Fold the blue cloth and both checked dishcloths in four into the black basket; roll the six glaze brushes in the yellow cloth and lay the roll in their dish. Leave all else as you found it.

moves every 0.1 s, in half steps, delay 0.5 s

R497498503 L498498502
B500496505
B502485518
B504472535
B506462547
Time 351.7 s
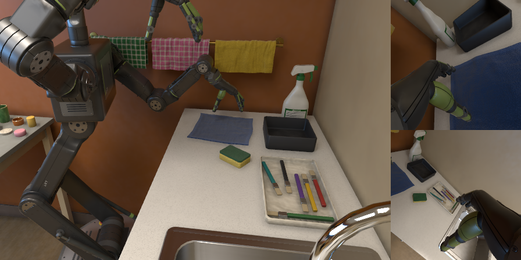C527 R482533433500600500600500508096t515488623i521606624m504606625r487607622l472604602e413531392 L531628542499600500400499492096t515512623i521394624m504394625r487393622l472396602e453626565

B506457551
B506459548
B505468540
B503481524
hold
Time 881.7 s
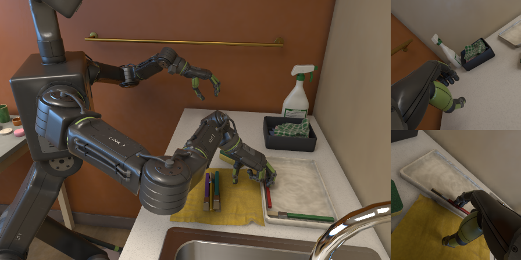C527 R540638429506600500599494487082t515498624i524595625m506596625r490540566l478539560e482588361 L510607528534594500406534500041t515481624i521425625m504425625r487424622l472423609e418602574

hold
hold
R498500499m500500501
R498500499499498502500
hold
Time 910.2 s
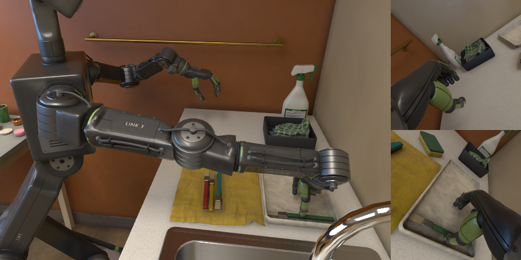C527 R569635405501600504516496599067t515506624i524588625m506588625r490540566l479539560e495582388 L510607528534594500406534500041t515481624i521425625m504425625r487424622l472423609e418602575

R494502504e505496527
R492504503e502504510
R493504501e495510482
R491504500e494514475
R492504498
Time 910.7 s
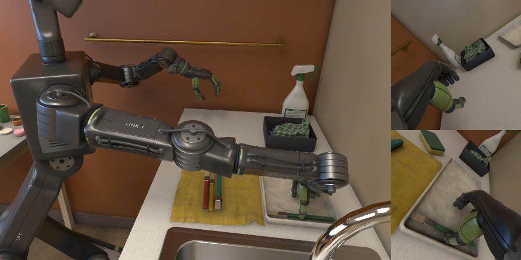C527 R569637404501600504516496599067t515506624i524588625m506588625r490540566l479539560e495583388 L510607528534594500406534500041t515481624i521425625m504425625r487424622l472423609e418602575

R494504499
R495496502
hold
hold
hold
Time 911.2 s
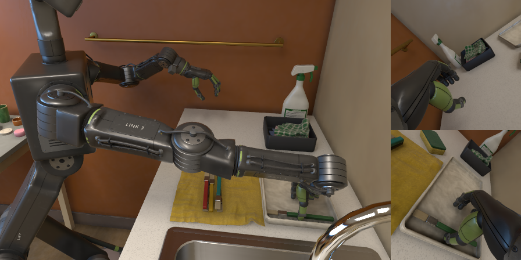C527 R568639405501600504516496599067t515506624i524588625m506588625r490540566l479539560e494583388 L510607528534594500406534500041t515481624i521425625m504425625r487424622l472423609e418602575

hold
hold
Rt500502500i500498500m500498500
R493496501t500506500
R494494499t500503500i500499500m500499500
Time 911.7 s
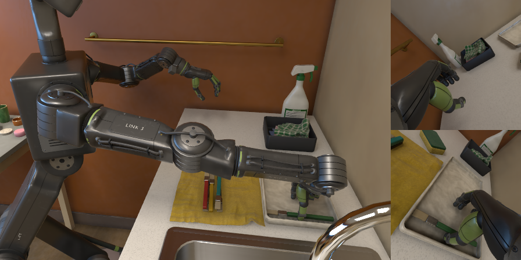C527 R569639405501600504516496599067t515506624i524588625m506588625r490540566l479539560e494584388 L510607528534594500406534500041t515481624i521425625m504425625r487424622l472423609e418602575

Rt500503500i500499500m500499500
R493494501t500506500i500497500m500497500r500500498l500500498
Rt500504500i500495500m500495500r499500500l500501500
R496498500503500499500t500505500i500495500m500495500r500500501l500500501
R496498500i500495500m500495500r500500501l500500501
Rt500504500i500495500m500495500
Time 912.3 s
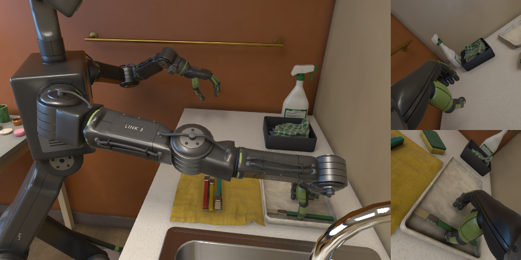C527 R568639405501600504516496599062t515510624i524586625m506587625r490540566l479539560e494584386 L510607528534594500406534500041t515481624i521425625m504425625r487424622l472423609e418602575

Ri500495500m500495500
Rt499500500i500499500m500499500
Rt500504500i500498500m500498500r500500498l500500498
Ri500495500m500495500r499500500l501500500
Rm500495500r500500501
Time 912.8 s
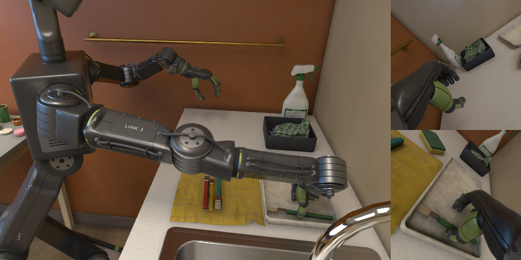C527 R568639405501600505516495599049t515516624i523580625m506580625r490540566l479539560e494584387 L510607528534594500406534500041t515481624i521425625m504425625r487424622l472423609e418602575

R493496501502500501500t500503500i500495500m500495500r500500501l500500501
Rt500503500i500495500m500495500
Rt500503500i500495500m500495500
Rt500504500i500495500m500495500
R495498502501500498500i500496500m500496500
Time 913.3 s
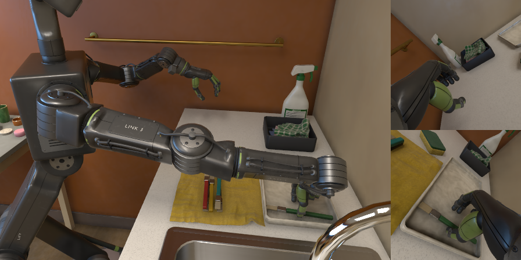C527 R568639405501600505516495599038t515520624i523574625m506574625r490540565l479539559e494584387 L510607528534594500406534500041t515481624i521425625m504425625r487424622l472423609e418602575

Rt500504500
Rt499504500
Rt500501500i500499500
Rt500505499i500497499m500497499r500500498l500500498
Rt500501500i500499500m501500500r500501500l501500500
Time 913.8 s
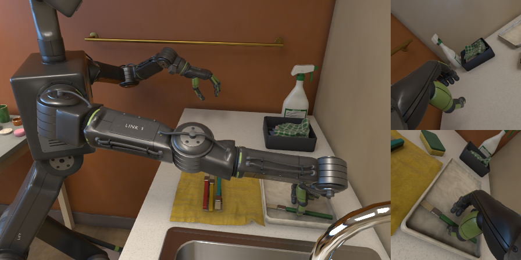C527 R568639405501600506516494599026t515524624i523566625m506566625r490540566l478539560e494583387 L510607528534594500406534500041t515481624i521425625m504425625r487424622l472423609e418602575

Rt500505499i500498499m500498499r500500499l501500499
Rt500500501i500502501m500501501r500500501l500500501
R496496500500502500500
R496498498500508500500
R495498497500514500500t500499500
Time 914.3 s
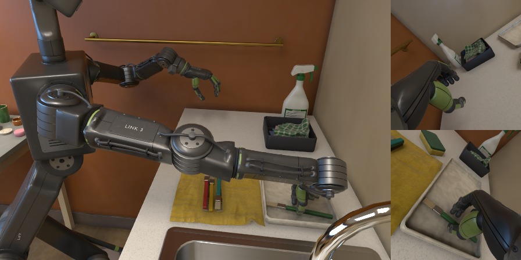C527 R568639405501600506516494598018t515529624i523562625m506563625r490540565l478539559e494584387 L510607528534594500406534500041t515481624i521425625m504425625r487424622l472423609e418602575

R494498495500516500500
R493496497501514498500
R494498499
R496500503
R498500504
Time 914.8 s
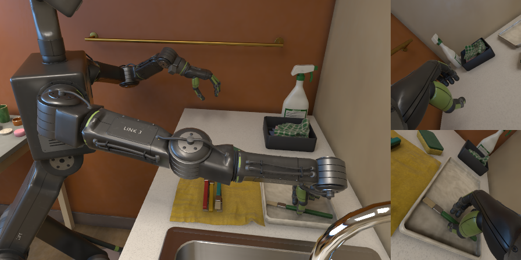C527 R569639405501600506520494598019t515530625i523564626m506564626r490540566l478539560e493585384 L510607528534594500406534500041t515481624i521425625m504425625r487424622l472423609e418602575

R497498501
R496498500
hold
hold
hold
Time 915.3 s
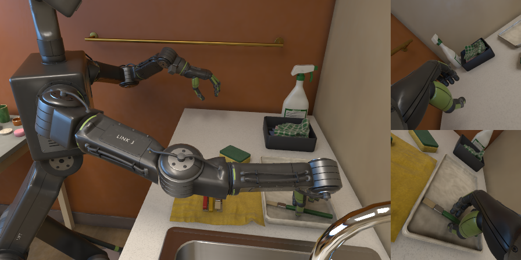C527 R568639404502600506528493596020t515529625i523564626m506564626r490540566l478539560e489589374 L510607528534594500406534500041t515481624i521425625m504425625r487424622l472423609e418602574

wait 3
Rt500504500i500496500m500496500
Rt500505499i500496499m500497499r500500499l501500499
R496498503t501509498i500494498m500496498r500500497l501500497
Rt500501500i500499500m500499500r500500501l501500500
R496498503500500500500t500497501m500497501r500500501l500500501
Rt500499500m500501500
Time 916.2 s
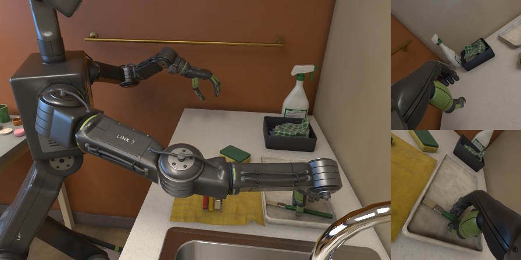C527 R568639404502600506528493596019t515529624i523564626m506564626r490540566l478539560e489589374 L510607528534594500406534500041t515481624i521425625m504425625r487424622l472423609e418602574

Rt500505499i500498499m500499499r500500498l500500498
Rt501508498i499495498m500497498r500500497
Rr500500497l501500497
Rr500500497l501501497
Rr500500497
